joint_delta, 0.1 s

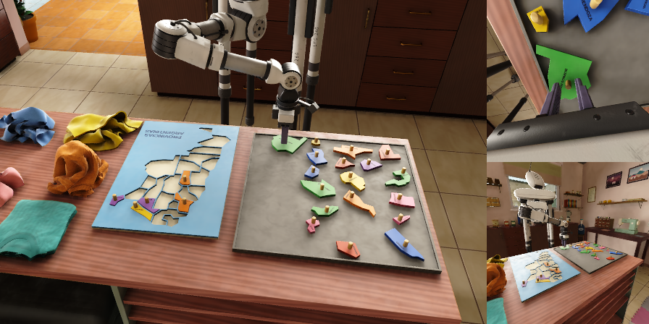R joints 20 101 -102 138 -92 74 10, 460 235 820, 0 0 -100, 96 29 0, 28. Torso joints 603. Base. Camera 1524 566 1631, -70 -32 -64, -41 91 1

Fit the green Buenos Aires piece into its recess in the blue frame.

R498495490498490496502472 B500500500
